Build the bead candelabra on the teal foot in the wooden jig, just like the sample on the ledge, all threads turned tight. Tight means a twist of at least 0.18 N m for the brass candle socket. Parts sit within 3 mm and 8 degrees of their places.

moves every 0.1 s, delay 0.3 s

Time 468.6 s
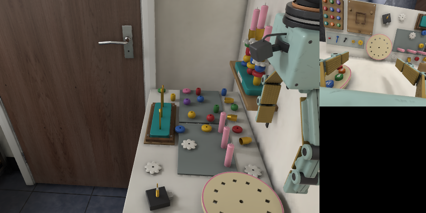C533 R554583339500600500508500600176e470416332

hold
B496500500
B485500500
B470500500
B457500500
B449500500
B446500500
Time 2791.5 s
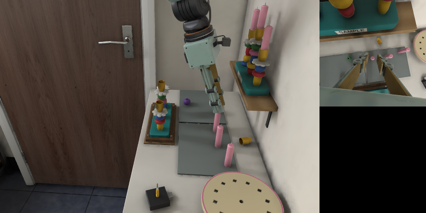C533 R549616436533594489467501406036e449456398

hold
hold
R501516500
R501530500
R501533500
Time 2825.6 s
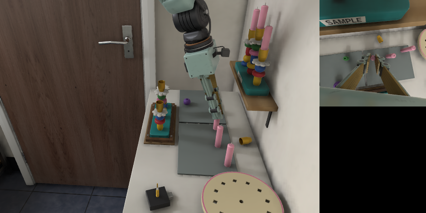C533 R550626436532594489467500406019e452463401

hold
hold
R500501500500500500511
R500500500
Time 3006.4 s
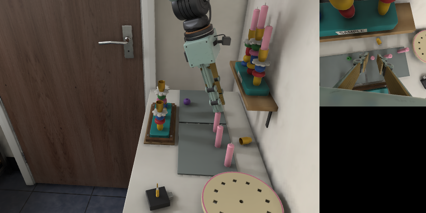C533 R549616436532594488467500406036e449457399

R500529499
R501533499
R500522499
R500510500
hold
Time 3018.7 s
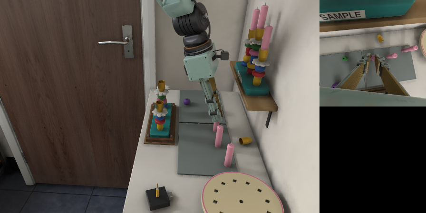C533 R549625436532594489467500406018e452462401

R500510501
R500507501
R500503500
hold
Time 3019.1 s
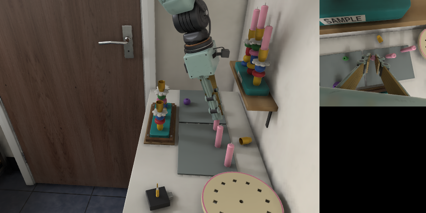C533 R550627436532594488467500406019e453464401

hold
R500500500500500500511
hold
hold
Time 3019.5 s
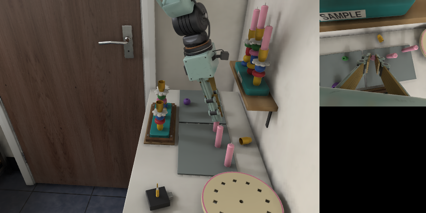C533 R550628436532594488467500406018e453464401

hold
hold
hold
hold
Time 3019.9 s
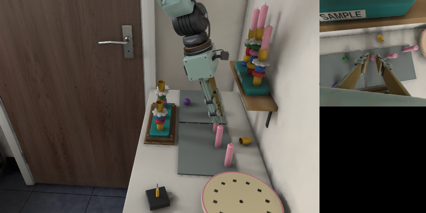C533 R550628436532594488467500406030e453464401

hold
hold
hold
hold
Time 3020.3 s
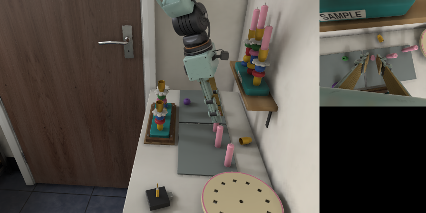C533 R550628436532594488467500406030e453464401

hold
R500483500
R500467500500500500506
R499466500
R500481500
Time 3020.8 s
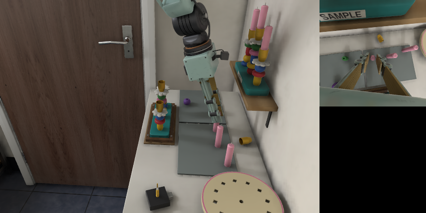C533 R549628436532594488467500406030e452462401

R500494500
hold
hold
R501500500
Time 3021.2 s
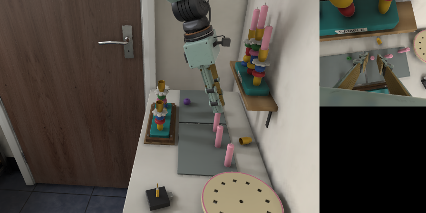C533 R549616436532594489467500406036e449456399

hold
hold
hold
R500516500
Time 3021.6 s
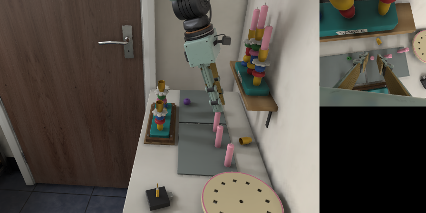C533 R550616436532594488467500406036e449457399

R500530500
R500533500
R499522500
R500510500
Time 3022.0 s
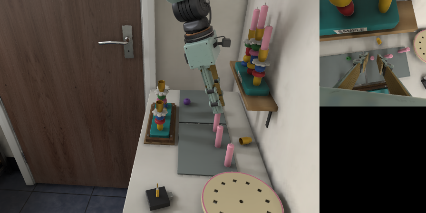C533 R550622436532594488467500406036e451460400

R500505500
hold
R500499500501500500478
R500500500
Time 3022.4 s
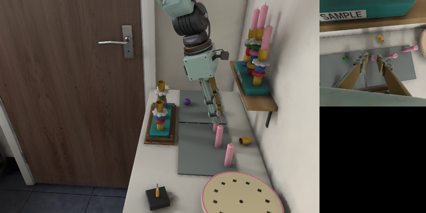C533 R550628436532594488467500406036e453464402

hold
hold
hold
hold
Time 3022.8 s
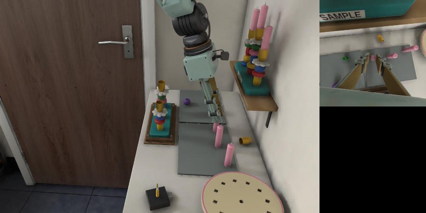C533 R550628436532594489467500406019e453464401

R500500500500500500493
R500500500500500500504
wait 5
R500491500
R500484500
R499490500
R500504500
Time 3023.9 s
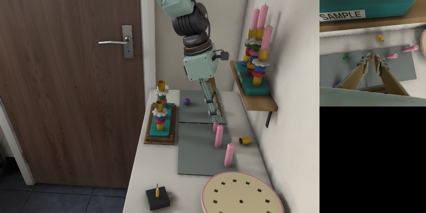C533 R550627436532594489467500406018e452463401

R501512500
R501510500
R500506500
hold
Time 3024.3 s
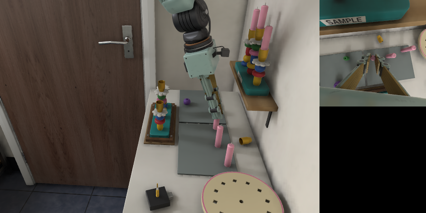C533 R550626436532594489467500406018e452463401

hold
hold
R500500500500500500511
R500500500
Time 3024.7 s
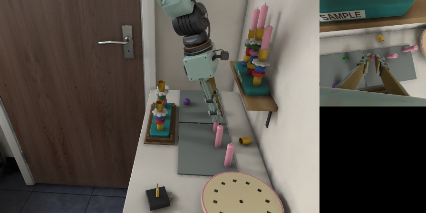C533 R550628436532594489467500406018e453464401

hold
hold
hold
hold
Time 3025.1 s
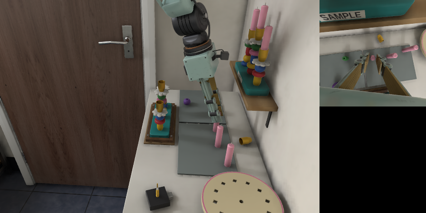C533 R550628436532594489467500406030e453464401

R500483500
R500468500500500500506
R499467499
R500481500
R500493500
hold
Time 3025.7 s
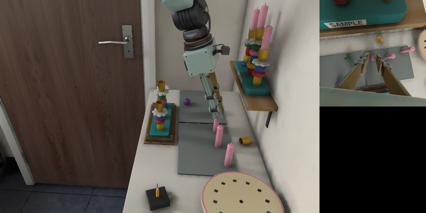C533 R549619436533594489467501406030e449457399

hold
hold
hold
hold
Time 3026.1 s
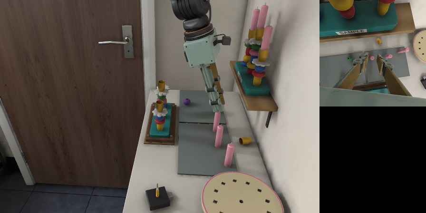C533 R549616436532594489467501406036e449456399

R501515500
R501529500
R501533501
R500522501
R500510501
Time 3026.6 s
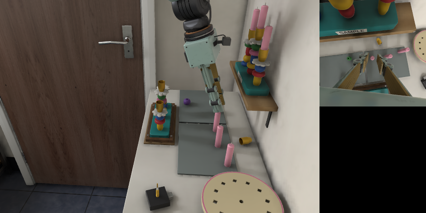C533 R549620436532594489467500406036e451460400

R500504500500500500500
R499500499
R499500500500500500478
R500500500
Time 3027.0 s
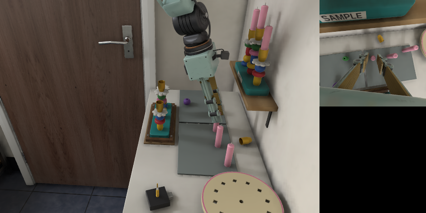C533 R550628436532594489467500406036e453464401

R500500500
hold
hold
hold
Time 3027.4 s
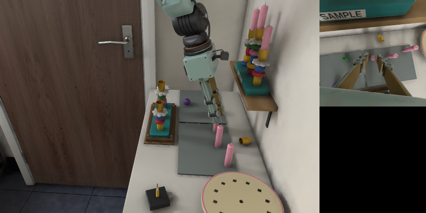C533 R550628436532594489467500406020e453464401

hold
R500500500500500500493
R500500500500500500504
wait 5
R500491500
R500484500
R500490500
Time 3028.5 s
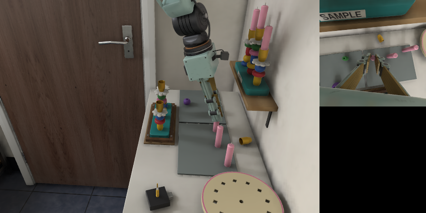C533 R550628436532594489467500406018e453464401

R501504499
R501512499
R500510500
R500506501
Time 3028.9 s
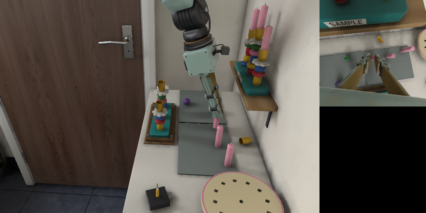C533 R550625436532594489467500406018e452462401

hold
hold
hold
R500500499500500500511
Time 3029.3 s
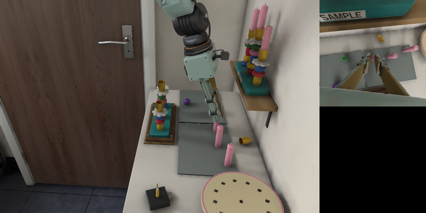C533 R550628436532594489467500406018e453464401

hold
R500500500
hold
hold
hold
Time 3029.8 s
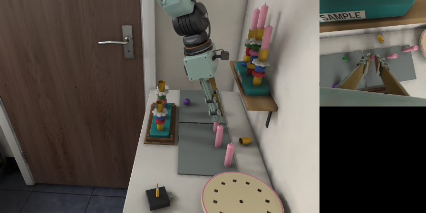C533 R550628436532594489467500406029e453464401

hold
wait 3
R500483500
R500468500500500500506
R499467500
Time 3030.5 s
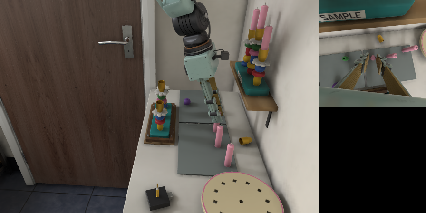C533 R550628436532594489467500406030e453464401

R500481500
R500493500
hold
hold
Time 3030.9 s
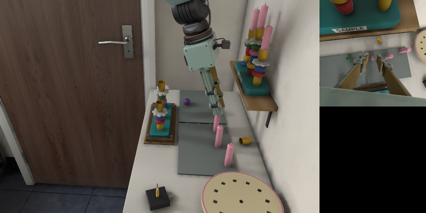C533 R549617436533594489467501406036e449457399

hold
hold
hold
R500516500
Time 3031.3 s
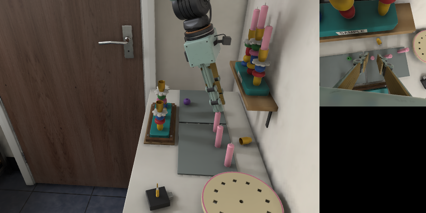C533 R549616436532594489467500406036e449456399

R500530500
R501533500
R500522499
R500510500
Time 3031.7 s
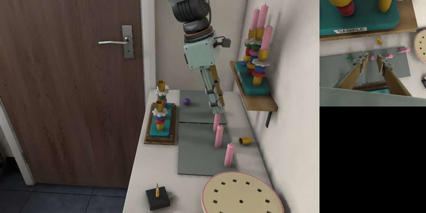C533 R550622436532594489467500406036e451460400

hold
hold
R500499500500500500478
hold
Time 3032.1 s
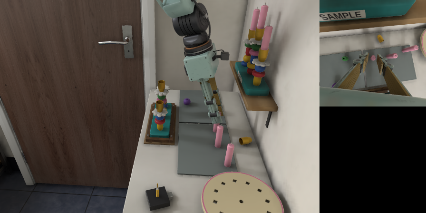C533 R550628436532594489467500406036e453464401

hold
hold
hold
hold
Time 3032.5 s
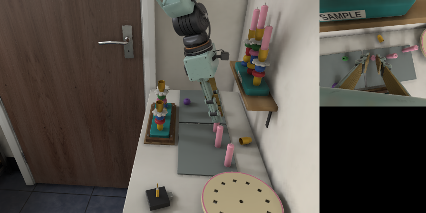C533 R550628436532594489467500406019e453464401

R500500500500500500493
R500500500500500500504
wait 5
R500491500
R500484500
R499490500
R500504500
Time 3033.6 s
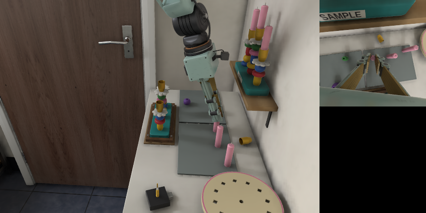C533 R550627436533594489467500406018e452463401

R501512500
R500510500
R500506500
hold
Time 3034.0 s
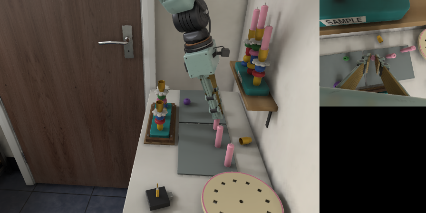C533 R550626436532594488467500406018e452463401

hold
hold
R500501500500500500511
hold
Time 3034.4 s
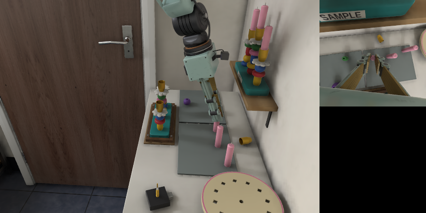C533 R550628436532594489467500406018e453464401

hold
hold
hold
hold
hold
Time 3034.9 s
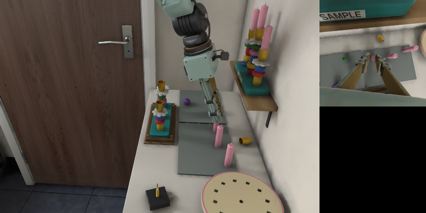C533 R550628436532594489467500406030e453464401

hold
hold
hold
R500483500
R500467500500500500506
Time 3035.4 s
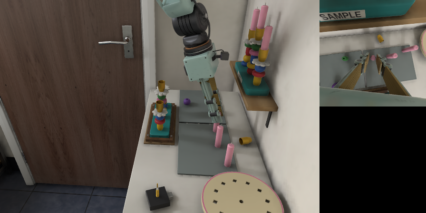C533 R550628436532594489467500406030e453464401

R499466500
R500480500
R500493500
hold
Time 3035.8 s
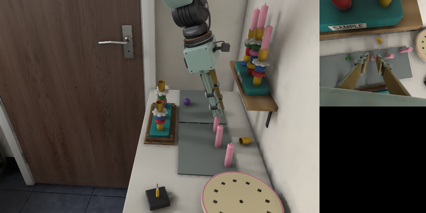C533 R549617436533594489467501406036e449457399

hold
R500501500
hold
hold
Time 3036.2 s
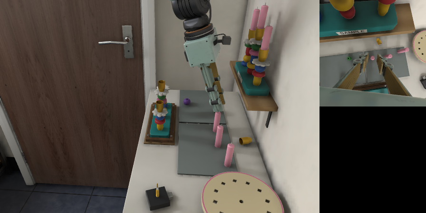C533 R549616436532594489467500406036e449456399

R500516500
R501530500
R501533500
R500522499
R500510500
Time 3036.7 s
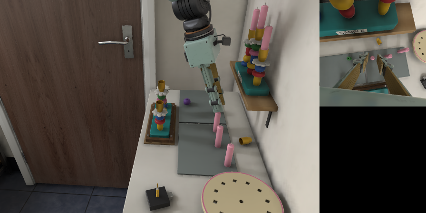C533 R550622436532594489467500406036e451460400

hold
hold
R499499500500501500478
hold
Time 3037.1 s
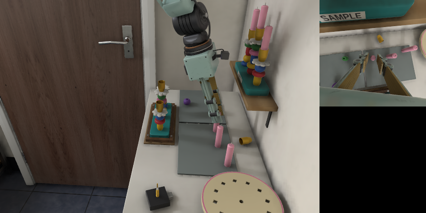C533 R550628436532594488467500406036e453464401

R500500500500500500500
hold
hold
hold
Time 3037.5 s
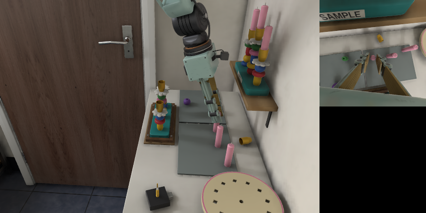C533 R549628436532594488466500406019e453464401

R500500500500500500493
R500500500500500500504
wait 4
R500491500
R500484500
R499490500
R500504500
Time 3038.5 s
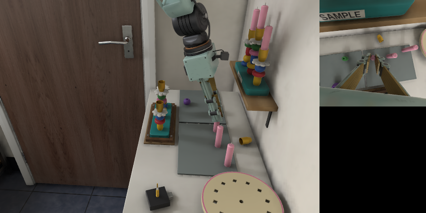C533 R550627436533594488466500406018e452463401

R501512500
R500510500
R500506501
hold
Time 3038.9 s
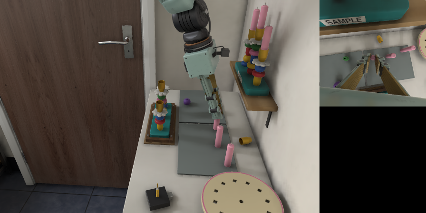C533 R550627436532594488466500406018e452463401

hold
hold
R500500499500500500511
hold
R500500500
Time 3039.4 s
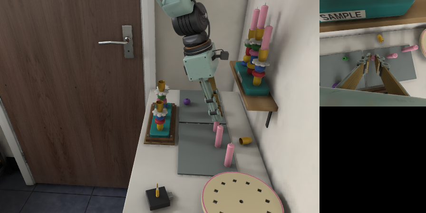C533 R550628436532594488466500406018e453464401

hold
hold
hold
hold
